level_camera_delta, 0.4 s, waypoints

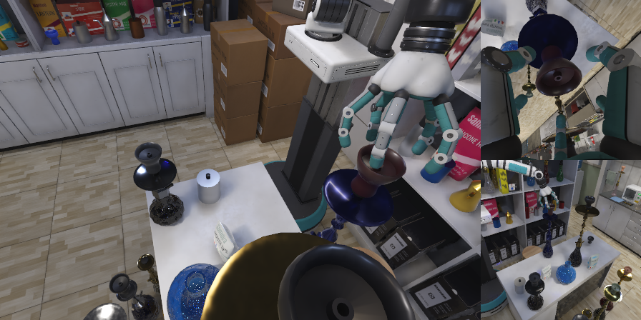R 262 289 299, -4 92 -39, -9 -39 -92, 119, tips 0 -65 146, 62 -20 146, 40 55 146, -41 56 146, -62 -20 147. Camera 929, 4 74 67, 100 -5 0

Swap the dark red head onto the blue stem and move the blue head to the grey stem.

R504440547500500500496t500500500i500500500m499498500r502498500l500500500
